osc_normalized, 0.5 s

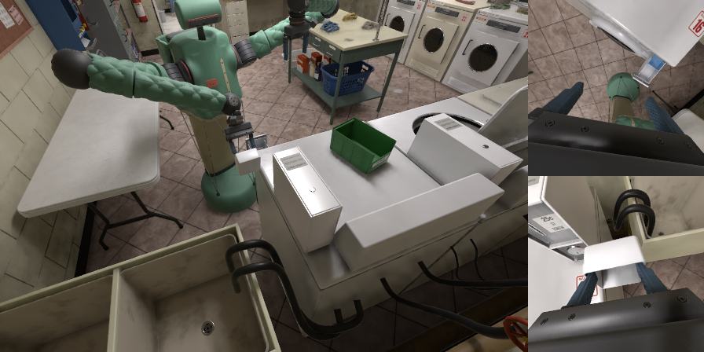R 724 -225 1071, 64 -19 -74, -29 -96 0, 69. L 517 244 1288, 0 0 -100, 0 -100 0, 110. Camera 1363 -597 1713, -56 40 -73, 62 78 -5

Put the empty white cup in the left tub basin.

[0.010, -0.738, -0.070, 0.087, 0.258, -0.047, -0.31, 0.002, -0.009, 0.001, 0.000, 0.000, 0.000, -1.00]
